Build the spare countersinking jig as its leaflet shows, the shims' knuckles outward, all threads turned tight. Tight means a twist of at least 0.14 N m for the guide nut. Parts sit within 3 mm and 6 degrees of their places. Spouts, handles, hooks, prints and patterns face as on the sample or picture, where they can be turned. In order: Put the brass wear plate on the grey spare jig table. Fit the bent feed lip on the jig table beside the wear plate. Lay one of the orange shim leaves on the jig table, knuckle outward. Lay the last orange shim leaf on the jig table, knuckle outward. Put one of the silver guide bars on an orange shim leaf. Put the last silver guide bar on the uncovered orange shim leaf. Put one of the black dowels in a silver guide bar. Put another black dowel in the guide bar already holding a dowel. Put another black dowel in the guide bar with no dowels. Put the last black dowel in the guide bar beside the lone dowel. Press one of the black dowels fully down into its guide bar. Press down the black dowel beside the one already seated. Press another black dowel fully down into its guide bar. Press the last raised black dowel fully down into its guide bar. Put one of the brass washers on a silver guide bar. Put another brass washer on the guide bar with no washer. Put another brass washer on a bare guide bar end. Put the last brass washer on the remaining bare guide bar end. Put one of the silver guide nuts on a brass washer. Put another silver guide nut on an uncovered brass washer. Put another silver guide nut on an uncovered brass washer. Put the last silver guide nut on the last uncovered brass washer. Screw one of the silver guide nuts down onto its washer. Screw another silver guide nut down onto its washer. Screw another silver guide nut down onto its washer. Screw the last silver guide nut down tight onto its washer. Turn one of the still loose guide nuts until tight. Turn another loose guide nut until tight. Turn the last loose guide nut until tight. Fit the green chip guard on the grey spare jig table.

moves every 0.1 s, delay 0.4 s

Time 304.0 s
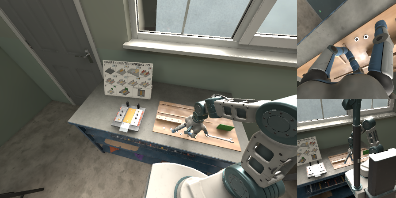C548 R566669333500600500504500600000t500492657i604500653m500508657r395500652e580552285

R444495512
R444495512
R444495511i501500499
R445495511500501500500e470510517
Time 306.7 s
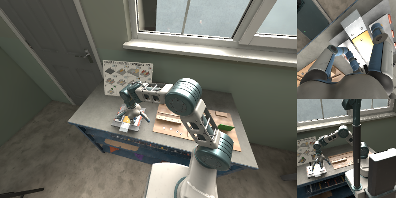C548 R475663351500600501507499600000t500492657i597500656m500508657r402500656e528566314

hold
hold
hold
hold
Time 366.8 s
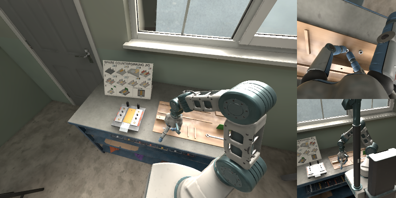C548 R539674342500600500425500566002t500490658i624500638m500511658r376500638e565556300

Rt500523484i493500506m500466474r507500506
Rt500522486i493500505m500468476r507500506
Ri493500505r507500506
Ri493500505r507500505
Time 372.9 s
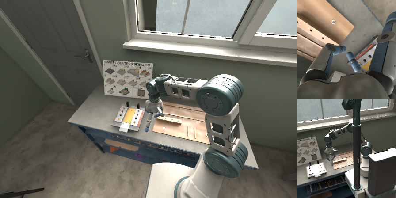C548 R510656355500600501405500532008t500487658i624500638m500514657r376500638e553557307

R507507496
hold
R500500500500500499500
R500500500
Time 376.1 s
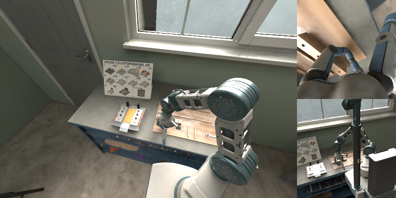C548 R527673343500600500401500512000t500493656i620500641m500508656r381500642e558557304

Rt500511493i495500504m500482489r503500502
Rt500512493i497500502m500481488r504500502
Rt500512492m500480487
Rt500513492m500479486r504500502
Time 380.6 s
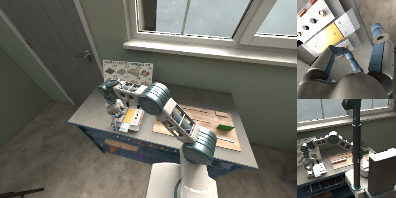C548 R447662358500600500400500502000t500494656i597500655m500507656r403500656e506577322

R500505500
hold
hold
Rt500518488i502500500m500472479r498500499
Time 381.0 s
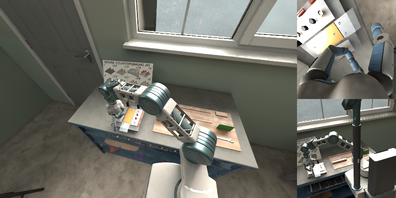C548 R447663358500600500400500502000t500494656i597500655m500507656r403500656e506577322

Rt500509494i509500496m500483489r488500493
Rt500498499i520500489m500499498r481500488
Rt500493501i524500483m500506501
Rr486500490
Ri509500492r490500492
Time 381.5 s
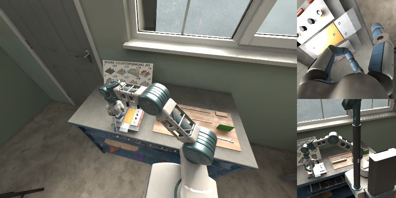C548 R447664358500600500400500502000t500494656i598500655m500507656r402500656e505577322

Rt500498501i504500496m500503501r492500494
Rr494500495
hold
hold
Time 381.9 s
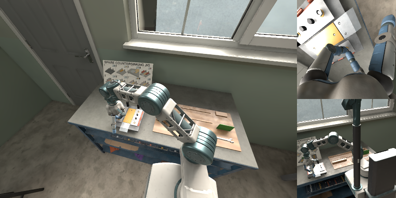C548 R447664358500600500400500502005t500488657i621500640m500512657r383500644e505577322

R500493500
R500486500
R500482500e504497498
R500485500
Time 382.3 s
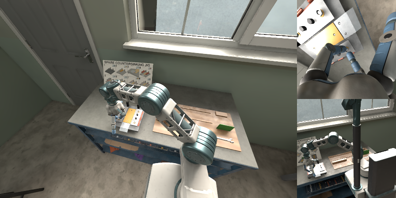C548 R447664358500600500400500502008t500486658i624500638m500513657r376500638e505577322

R500491500
hold
hold
R501500500
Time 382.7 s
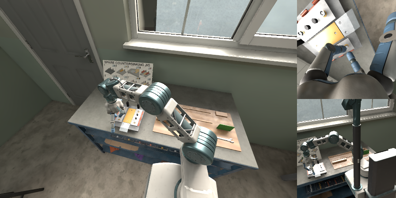C548 R447659358500600500400500502008t500486658i624500638m500513657r376500638e506576321

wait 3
Rt500496502i499500502m500504502r502500502
Rt500477507i492500507m500523507r509500507
Rt500451507i481500514m500552507r519500514
Rt500437501i474500517m500569500r526500517
Rt500442494i476500514m500561494r523500514
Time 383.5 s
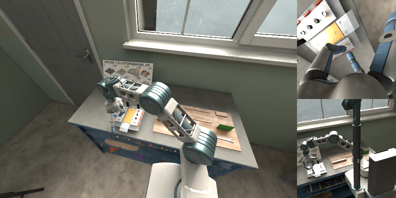C548 R447657358500600500400500502008t500486658i624500638m500513657r376500638e507576321

Rt500464492r516500508
hold
Ri497500501
hold
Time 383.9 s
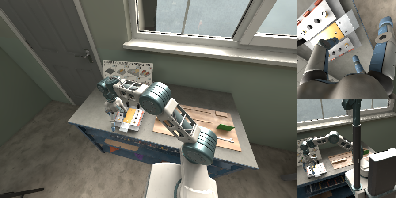C548 R447657358500600500400500502093t500443665i609500650m500555666r391500649e507576321

R500498500500499500500t500511500i488500500m500489500r512500500
R500496500500497500500t500512500i488500500m500489500
R500495500500494500500t500511500i489500500m500489500r511500500
R500496500500489500500t500510499i490500499m500491499r510500499
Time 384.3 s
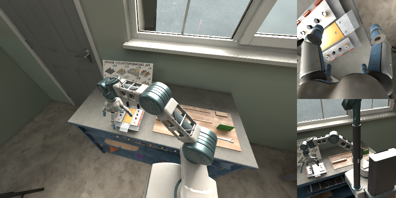C548 R447657358500600500400500502160t500407658i594500658m500592658r407500658e507576321

R500498500500486500500t500511499i489500499m500490499r511500499
R500499500500485500500t500511500i489500500m500490500r511500500
R500501499500485500500t500512500i488500500m500489500r512500500
R500502499500485500500t500513500i488500500m500488500r512500500
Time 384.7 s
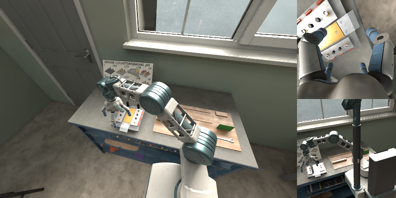C548 R447656358500600500400500497144t500419658i582500658m500582658r418500658e507575321

R500502500500486500500t500512500i488500500m500489500r512500500
R500501501500486501500t500512500i488500500m500489500r512500500
R500501500500485501500t500512500i488500500m500489500r512500500
R501502500500485500500t500512500i488500500m500488500r512500500
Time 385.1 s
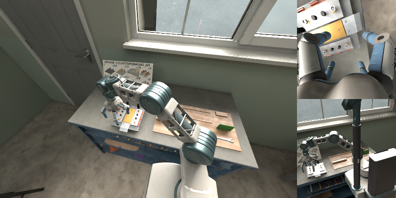C548 R447656358500600500403500476120t500432658i570500658m500571658r430500658e507575321

R500502500500486500500t500512500i488500500m500488500r512500500
R500502500500486500500t500512500i488500500m500488500r512500500
R501501500500485500500t500512500i488500500m500487500r512500500
R500501499500485500500t500512500i488500500m500487500r512500500
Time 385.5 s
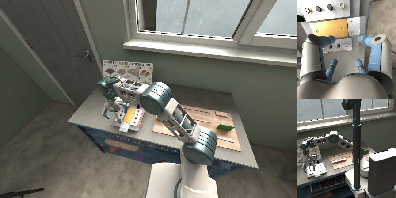C548 R447656358499600500411499455092t500447658i557500658m500558658r444500658e507575321

R500502500500485500500t500512500i487500500m500487500r512500500
R500502500500486500500t500512500i487500500m500487500r513500500
R500501500500486500500t500512500i487500500m500487500r513500500
R500501500500485500500t500512500i487500500m500487500r513500500
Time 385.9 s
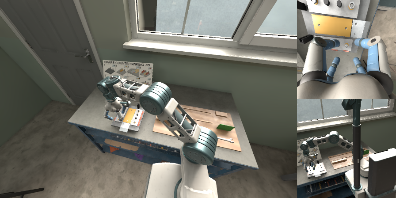C548 R447657358500600499424499435060t500464658i541500658m500543658r459500658e507576321

R500502500500485500500t500512500i487500500m500487500r513500500
R500502500500486500500t500506500i487500500m500487500r513500500
R500501499500486500500t500504500i494500500m500493500r506500500
R500501499501485500500i495500499m500494499r505500499e500504499
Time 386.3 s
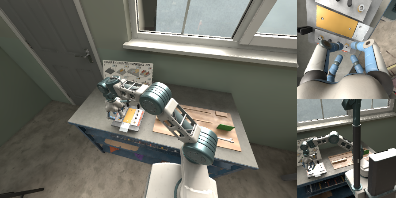C548 R447658358500600499438499422034t500476658i528500658m500530658r472500658e507576322

R500502500501485500500t500505498i495500497m500494497r505500497
R501502500500485500500t500501500i498500500m500497500r502500500
R500502500500486500500i499500500m500499500r501500500
R500502500500486500500
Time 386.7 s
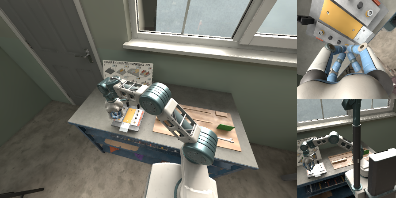C548 R447659358500600499459499409009t500487658i515500658m500515658r486500658e507577322

R500501500500485500500
R500501500500485500500
R500502500500485500500
R500502500500485500500
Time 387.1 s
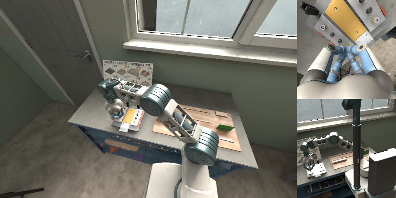C548 R447660358500600500480500402006t500488658i513500658m500513658r487500658e507578322

R500502500500486500500
R500502500500486500500
R500502500500489500500
R500501500500494500500
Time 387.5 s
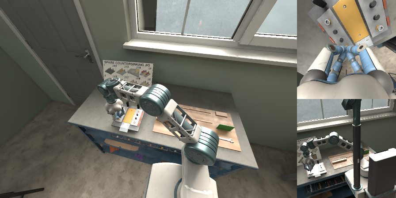C548 R447660358500600500502500400006t500488658i513500658m500513658r487500658e506579322

hold
hold
hold
hold
